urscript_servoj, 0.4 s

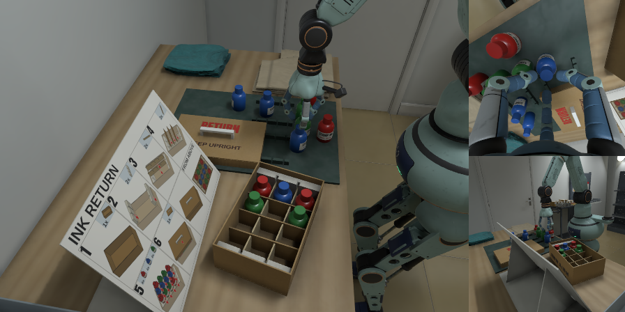R joints -3 16 125 0 33 -33, 379 24 120, 0 1 -100, 81 59 1, 36, tips 0 -26 146, 23 13 147, -23 13 147. Torso joints 298. Base. Camera 418 824 732, 13 -71 -69, -98 -17 -1
servoj([-0.0549, 0.2710, 2.1757, 0.0063, 0.5811, -0.5843])
rq_move(190)
set_thumb([0.000, -0.026, 0.146])
set_index([0.023, 0.013, 0.147])
set_middle([-0.023, 0.013, 0.147])
set_torso([0.298])
set_base([0.000, 0.000, 0.0000])

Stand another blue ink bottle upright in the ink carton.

servoj([-0.0571, 0.3404, 2.1802, -0.0091, 0.5111, -0.5599])
rq_move(239)
set_thumb([0.000, -0.017, 0.147])
set_index([0.015, 0.008, 0.147])
set_middle([-0.015, 0.008, 0.147])
